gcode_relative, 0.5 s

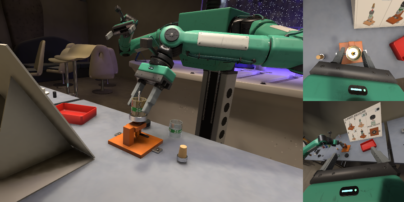R 537 -165 324, 69 63 -36, 57 -77 -28, 110. L 713 264 116, 53 2 -85, 3 -100 0, 56. Camera 1006 665 275, -62 -74 -28, -78 63 6

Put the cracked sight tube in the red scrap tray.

T1 G91 G1 X0.0 Y-0.1 Z0.0
T2 G91 G1 X1.4 Y-0.3 Z-2.5 A0.0 B0.0 C0.0 S37.6
